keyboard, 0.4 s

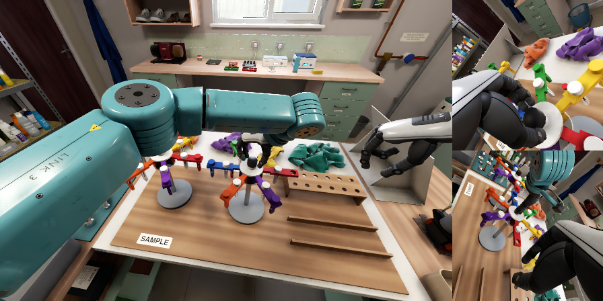R 322 260 246, 0 100 0, -76 0 65, 9, tips 15 29 124, 15 64 125, 6 43 74. L 81 355 367, 0 100 0, 73 0 -68, 40, tips 15 -19 124, 24 -74 125, 7 -75 126. Base. Head 8 41. Camera 631, 0 65 76, 100 0 0

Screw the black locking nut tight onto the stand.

R> x1 L> f1 x16 thumb 1 -10 0 index 0 8 0 middle 0 11 -1
